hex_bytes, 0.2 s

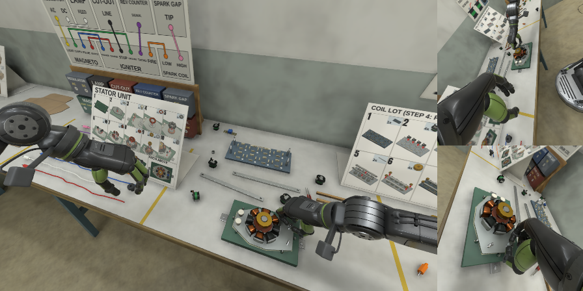R 208 556 272, -1 100 4, -65 -3 76, 2, tips 18 34 106, 19 58 107, 6 44 65, -10 42 57, -22 41 52. L -215 379 276, -1 100 -1, -96 -1 -26, 33, tips 15 -23 124, 24 -70 125, 6 -71 125, -10 -40 66, -22 -39 59. Base. Head 6 41. Camera 1385, 0 66 75, 100 0 0

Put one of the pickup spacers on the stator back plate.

8047FF866800800800FFF800800800800800800800800800800800800800800800800800800800800800A8F800800800800800800800800800800800800800800800800800800800800
